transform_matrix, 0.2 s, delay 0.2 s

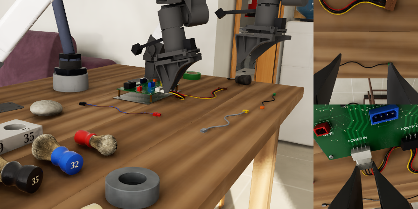R 285 95 36, 25 5 -97, -16 99 1, 21. L 398 294 110, -2 -1 -100, 2 100 -1, 75. Camera 858 -631 239, -62 74 -26, 76 65 3
right matrix: -0.955 -0.164 0.248 0.285 -0.157 0.986 0.049 0.095 -0.253 0.008 -0.968 0.036; gripper: 0.021
left matrix: -1.000 0.018 -0.017 0.398 0.018 1.000 -0.006 0.294 0.017 -0.007 -1.000 0.110; gripper: 0.075

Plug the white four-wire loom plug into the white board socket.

right matrix: -0.953 -0.170 0.250 0.281 -0.162 0.985 0.051 0.095 -0.255 0.008 -0.967 0.038; gripper: 0.011
left matrix: -1.000 0.018 -0.017 0.398 0.019 1.000 -0.006 0.294 0.017 -0.007 -1.000 0.110
